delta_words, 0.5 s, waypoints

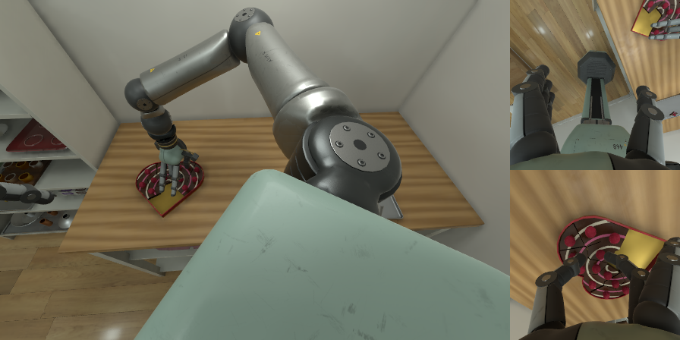R -262 584 414, 1 100 0, -32 1 -95, 27, tips 0 -23 145, 23 100 132, 0 22 147, -23 99 132. L -331 237 60, 0 100 0, 50 0 87, 126, tips 0 76 145, 23 -74 147, 0 -74 147, -23 -74 147. Base. Head -60 54. Camera 1463, 0 81 58, 100 0 0

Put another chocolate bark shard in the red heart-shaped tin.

R right 187 down 1 away 82 tipnear 1t500500500i500501499m500500500r500503497 L right 0 B500500500 E501500
